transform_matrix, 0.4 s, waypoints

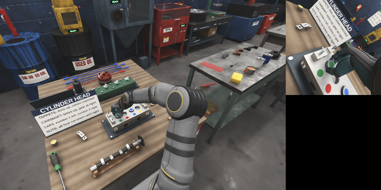R 535 -56 83, 0 0 -100, 94 34 0, 21, tips 13 24 104, 19 57 105, 4 56 105. Base. Camera 11 112 697, 64 -41 -65, -54 -84 0
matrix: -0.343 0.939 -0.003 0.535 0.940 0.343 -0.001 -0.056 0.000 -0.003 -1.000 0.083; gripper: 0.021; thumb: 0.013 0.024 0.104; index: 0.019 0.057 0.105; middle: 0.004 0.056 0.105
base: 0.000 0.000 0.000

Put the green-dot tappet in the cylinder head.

matrix: -0.343 0.939 -0.003 0.535 0.939 0.343 -0.001 -0.056 0.000 -0.003 -1.000 0.083; gripper: 0.027; thumb: 0.013 0.020 0.104; index: 0.020 0.061 0.105; middle: 0.004 0.060 0.105
